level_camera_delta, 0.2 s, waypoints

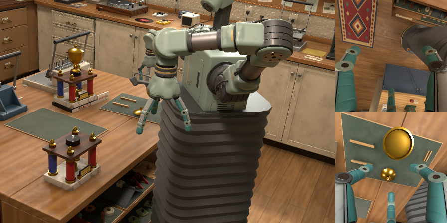R -26 847 2247, 0 100 -1, 79 0 -61, 91, tips 0 -53 146, 46 27 147, -46 27 146. L 31 563 1159, 0 100 0, -27 0 96, 142, tips 0 82 147, 71 -41 147, -71 -41 147. Base. Camera 1019, 4 41 91, 100 -9 0

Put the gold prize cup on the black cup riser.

R523514561501494500501t500500500i500500500m500500500 L500500500500500500500 B500500500
